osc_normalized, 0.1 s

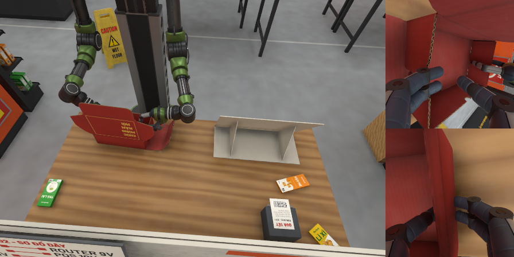R 491 -108 32, 9 13 -99, -5 -99 -13, 13, tips 0 -18 144, 12 13 144, -12 13 144. L 507 116 92, 8 -75 -66, -3 -66 75, 20, tips 0 19 145, 12 -17 147, -12 -18 147. Base. Camera 1161 383 955, -61 -2 -80, -7 100 2

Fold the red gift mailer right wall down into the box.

[-0.010, -0.006, -0.006, 0.100, 0.011, 0.000, 1.00, 0.000, -0.012, 0.006, 0.000, 0.006, 0.006, 0.000, 0.012, 0.006, 0.000, 0.000, 0.000, 0.000, 0.000, 0.000, 0.57, 0.000, 0.000, 0.000, 0.000, 0.000, 0.000, 0.000, 0.003, 0.007, 0.000, 0.000, 0.000]
